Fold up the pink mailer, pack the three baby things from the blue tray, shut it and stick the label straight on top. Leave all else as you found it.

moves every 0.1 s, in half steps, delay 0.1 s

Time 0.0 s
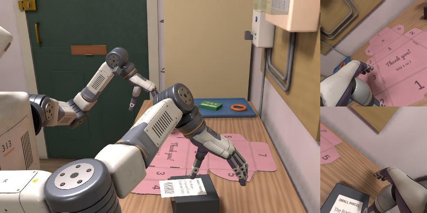C520 R528611422500600500599500489096t515488623i521606624m504606625r487607622l472604602e464576351 L482610546500600500401500510096t515512623i521394624m504394625r487393622l472396602e405622567

hold
R500498500 L500498500
R500492500e500492500 L500492500e500492500
R500482500e500482500 L500482500e500484500
R500474500e500474500 L500474500e500474500
R500468500e500466500 L500468500e500466500
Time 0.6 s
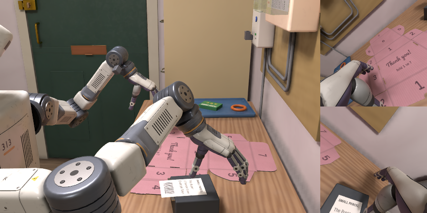C520 R528610422500600500599500489096t515488623i521606624m504606625r487607622l472604602e464574351 L482609546500600500401500511096t515512623i521394624m504394625r487393622l472396602e405620567

R500460500e500460500 L500460500e500460500
R500452500e500454500 L500452500e502452500
R500444500e500450502 L500444500e502446502
R500444500e500448502 L500444500e502446502
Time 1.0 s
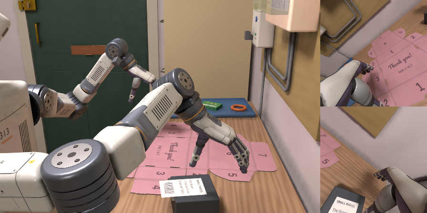C520 R528601422500600500599500489096t515488623i521606624m504606625r487607622l472604602e464566351 L482600546500600500401500510096t515512623i521394624m504394625r487393622l472396602e406612567

R500448500e500450500 L500448500e502450502
R500458500e500456500 L500458500e500456500
R500460500e500458500 L500460500e498458500
R500458500e500458500 L500456500e500456500
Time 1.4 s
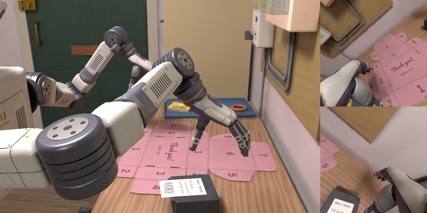C520 R528590422500600500599500489096t515488623i521606624m504606625r487607622l472604602e463556352 L482590546500600500401500511096t515512623i521394624m504394625r487393622l472396602e406602568

R500458500e500458500 L500456500e500458500
R500460500e500458500 L500460500e500460500
R500460500e500460500 L500462500e500462500
R500458500e500460500 L500460500e500460500
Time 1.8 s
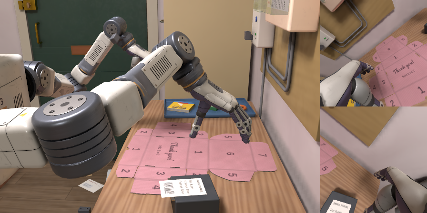C520 R528583422500600500599500489096t515488623i521606624m504606625r487607622l472604602e463548352 L482582546500600500401500511096t515512623i521394624m504394625r487393622l472396602e406593568

R500458500e500460500 L500458500e500458500
R500460500e500458500 L500458500e500458500
R500460500e500460500 L500460500e500460500
R500458500e500460500 L500460500e500460500
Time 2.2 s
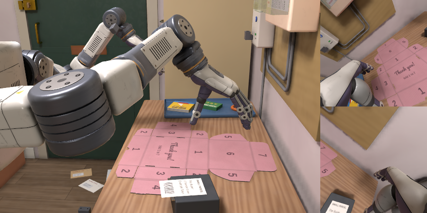C520 R528573422500600500599500489096t515488623i521606624m504606625r487607622l472604602e463539352 L482573546500600500401500511096t515512623i521394624m504394625r487393622l472396602e406585568

R500458500e500460500 L500458500e500460500
R500460500e500458500 L500458500e500460500
R500460500e500458500 L500460500e500460500
R500464500e500462500 L500464500e498462498
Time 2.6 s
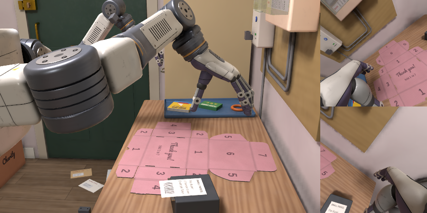C520 R528566422500600500599500489096t515488623i521606624m504606625r487607622l472604602e463531352 L482565546500600500401500511096t515512623i521394624m504394625r487393622l472396602e406576568

R500458500e500458500 L500458500e500458500
R500458500e500458500 L500456500e500456500
R500454500e500456500 L500456500e500456500
R500458500e500456500 L500458500e498458500
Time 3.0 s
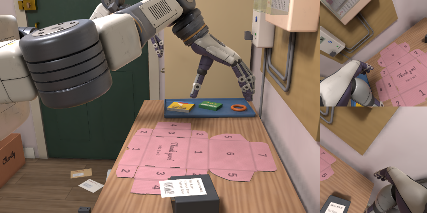C520 R528558422500600500599500489096t515488623i521606624m504606625r487607622l472604602e463523352 L482557546500600500401500511096t515512623i521394624m504394625r487393622l472396602e406568568

R500458500e500456500 L500458500e500458500
R500460500e500460500 L500460500e500460500
R500458500e500460500 L500460500e500460500
R500460500e500460500 L500460500e500460500
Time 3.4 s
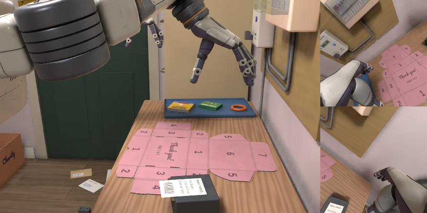C520 R528548422500600500599500489096t515488623i521606624m504606625r487607622l472604602e463514352 L482547546500600500401500511096t515512623i521394624m504394625r487393622l472396602e406559567

R500460500e500460500 L500458500e500460500
R500460500e500458500 L500458500e500458500
R500460500e500458500 L500460500e498460500
R500464500e500462498 L500466500e498464498
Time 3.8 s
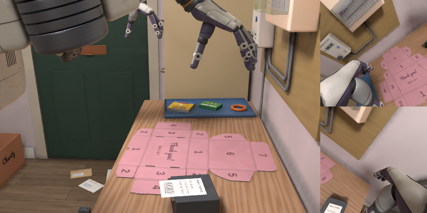C520 R528539422500600500599500489096t515488623i521606624m504606625r487607622l472604602e463506352 L482539546500600500401500511096t515512623i521394624m504394625r487393622l472396602e406551567

R500472500e500466498 L500472500e496470496
R500482500e500476498 L500482500e496480496
R500490500 L500490500
R500496500
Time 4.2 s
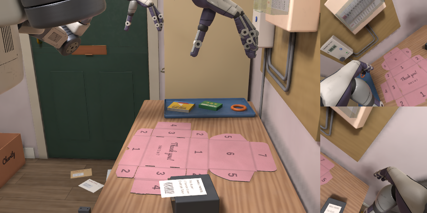C520 R528534422500600500599500489096t515488623i521606624m504606625r487607622l472604602e464499351 L482533546500600500401500510096t515512623i521394624m504394625r487393622l472396602e405545567

hold
hold
hold
B500501500
B500506500
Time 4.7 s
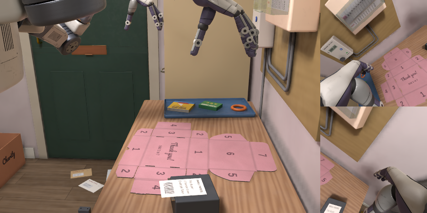C520 R528533422500600500599500489096t515488623i521606624m504606625r487607622l472604602e464498351 L482533546500600500401500511096t515512623i521394624m504394625r487393622l472396602e405544567

B500515500
B501525499
B501534499
B500543499
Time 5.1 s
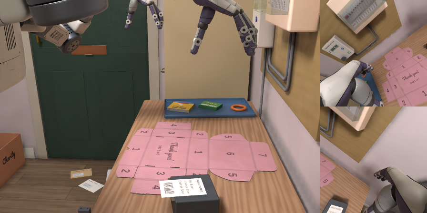C520 R528533426500600501599500489096t515488623i521606624m504606625r487607622l472604602e464498357 L483532551500600501401500511096t515512623i521394624m504394625r487393622l472396602e406544573

B501550499
B501557499
B501561499
B501564499
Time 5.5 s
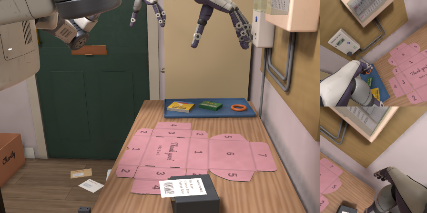C520 R531533448500600500599500489096t515488623i521606624m504606625r487607622l472604602e467498378 L486533573500600500401500511096t515512623i521394624m504394625r487393622l472396602e409544594

B501566498
B501567498
B500566499
B501563499
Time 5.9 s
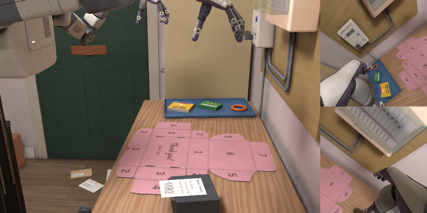C520 R535533477500600500599500488096t515488623i521606624m504606625r487607622l472604602e470498407 L490533602500600500401500511096t515512623i521394624m504394625r487393622l472396602e414544623

B501560499
B500554499
B500547499
B500539499
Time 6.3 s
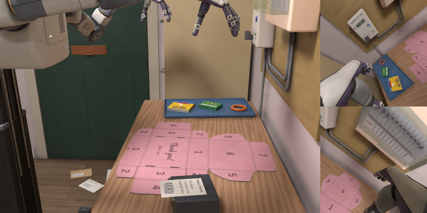C520 R538533503500600500599500488096t515488623i521606624m504606625r487607622l472604602e473498433 L494533628500600500401500512096t515512623i521394624m504394625r487393622l472396602e417544649

B501531499
B501522499
B499511500
hold
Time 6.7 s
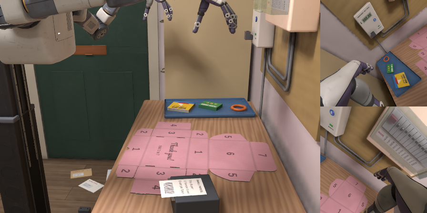C520 R540533516500600500599500488096t515488623i521606624m504606625r487607622l472604602e475498447 L496533642500600500401500512096t515512623i521394624m504394625r487393622l472396602e420544664

hold
hold
hold
hold
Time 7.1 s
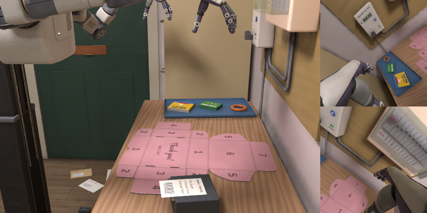C520 R540533517500600500599500488096t515488623i521606624m504606625r487607622l472604602e475498448 L496532642500600500401500512096t515512623i521394624m504394625r487393622l472396602e420544664

hold
hold
hold
hold
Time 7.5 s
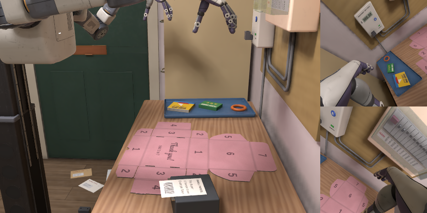C520 R540533518500600500599500488096t515488623i521606624m504606625r487607622l472604602e475498448 L496533643500600500401500512096t515512623i521394624m504394625r487393622l472396602e420544664

hold
hold
hold
L504506500498498500500
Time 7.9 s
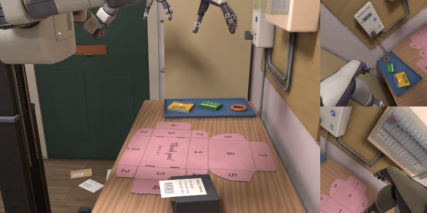C520 R540533517500600500599500488096t515488623i521606624m504606625r487607622l472604602e475498448 L496533643500600500401500512096t515512623i521394624m504394625r487393622l472396602e420544664

L514516501496496500500
L528530503492492499500e505520490
L540544504488488501500e514530483
L552560503486484501500e516538477
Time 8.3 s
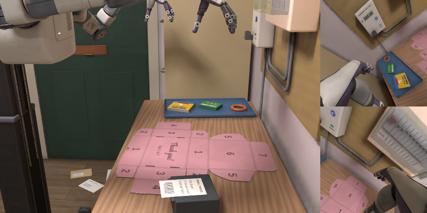C520 R540533517500600500599500488096t515488623i521606624m504606625r487607622l472604602e475498448 L498536643500600497400500509096t515512623i521394624m504394625r487393622l472396602e420546664

L562574500486482501500e519544474
L569588491486482501500e521550468
L576602479486482501500e526554460
L584614466488482501500e531556453
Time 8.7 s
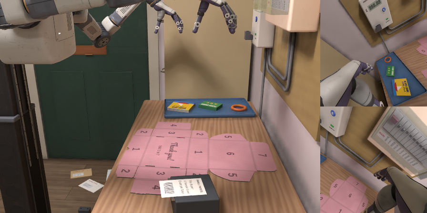C520 R540533517500600500599500488096t515488623i521606624m504606625r487607622l472604602e475498448 L509548643500599488400500499096t515512623i521394624m504394625r487393622l472396602e424555658

L587624450490484501500e537558445
L589630430492488501500e542556440
L587632408496492500500
L585626388
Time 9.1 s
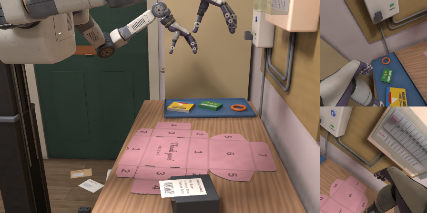C520 R540533517500600500599500488096t515488623i521606624m504606625r487607622l472604602e475498448 L528575633500598479401497486096t515512623i521394624m504394625r487393622l472396602e431566648

L581616369505502494500e552542423
L574604354509508493500e552534423
L565590343511512489500e552528423
L556574335511516485500e550524420
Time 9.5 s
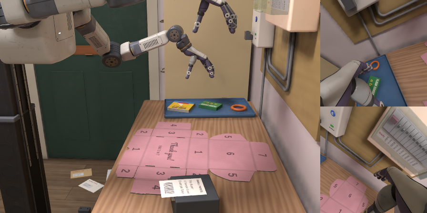C520 R540533517500600500599500488096t515488623i521606624m504606625r487607622l472604602e475498448 L544599609502598481401499487096t515512623i521394624m504394625r487393622l472396602e442574633

L546556336512518483500e545516424
L535542341512520481500e543508428
L526528350512522481500e539504433
L519518363512522481500e534502441
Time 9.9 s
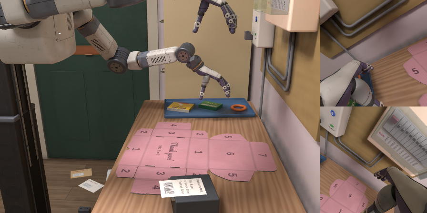C520 R540533517500600500599500488096t515488623i521606624m504606625r487607622l472604602e475498448 L555611576510599489400510500096t515512623i521394624m504394625r487393622l472396602e452578618

L513510383510520483500e529500449
L507506402507518485500e522498458
L505502426505514488500e515496467
L503500450503510492500e510496479
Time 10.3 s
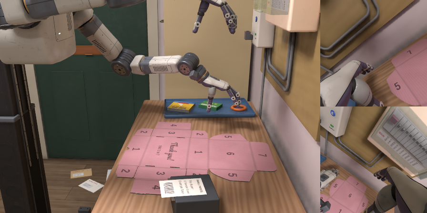C520 R540533517500600500599500488096t515488623i521606624m504606625r487607622l472604602e475498448 L559614552520598494403521515096t515512623i521394624m504394625r487393622l472396602e458578607

L500500474502506496500
hold
hold
hold
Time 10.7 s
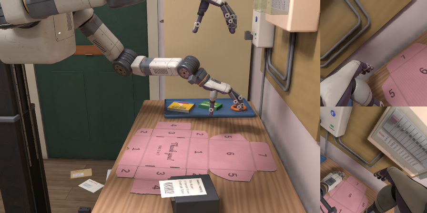C520 R540533517500600500599500488096t515488623i521606624m504606625r487607622l472604602e475498448 L559614545523597495405524521096t515512623i521394624m504394625r487393622l472396602e460577604

hold
R497504506504500502500
R494512518514500505500
R489520533525500510500e502518498
R481528548537502516500e501524494
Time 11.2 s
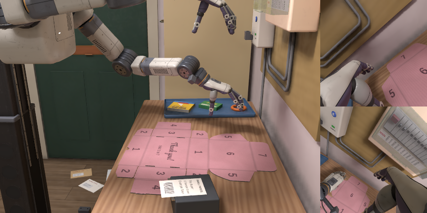C520 R539534519498600504599502488096t515488623i521606624m504606625r487607622l472604602e475499448 L559614545523597495405524521096t515512623i521394624m504394625r487393622l472396602e460577604

R474528564548504521500e499534490
R467526575560506526500e499546488
R460520585571510533500e501554492
R455506592580516542500e497564490
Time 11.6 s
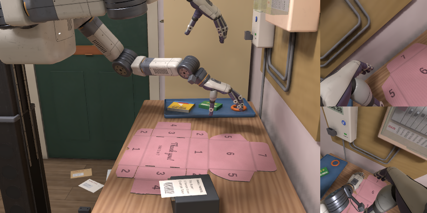C520 R535539530487595529598516489096t515488623i521606624m504606625r487607622l472604602e475506447 L559614545523597495405524521096t515512623i521394624m504394625r487393622l472396602e460577604

R455488594587520553500e495568491
R461468589596526563500e493574493
R473446576601532576500e488580495 L500500500
R491428555606536587500e486584499
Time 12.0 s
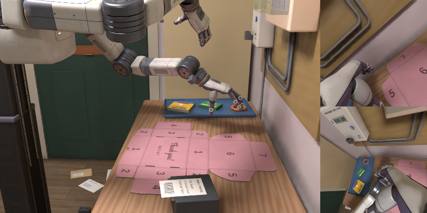C520 R524536553468548582583556500096t515488623i521606624m504606625r487607622l472604602e474519445 L559614545523597495405524521096t515512623i521394624m504394625r487393622l472396602e460577604

R515418530607538597500e480590502
R542420500608538609500e477594510
R569430470609538619500e471596513
R594456439610536627500e466596519
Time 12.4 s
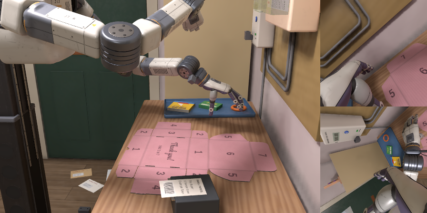C520 R527517561490462592536585539096t515488623i521606624m504606625r487607622l472604602e471536446 L559614545523597495405524521096t515512623i521394624m504394625r487393622l472396602e460577604

R613492410612532631500e462596522
R621538387616530636500e455594526
R621590373618528636500e449592527
R609638364620528636500e443590529
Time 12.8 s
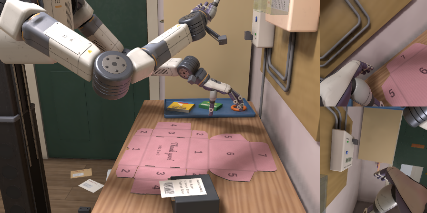C520 R551513542563433540487541590096t515488623i521606624m504606625r487607622l472604602e463555449 L559614545523597495405524521096t515512623i521394624m504394625r487393622l472396602e460577604

R585684364622530636500
R555718367620534632500
R520732375613538623500e431568524
R489718388598542608500e438554516
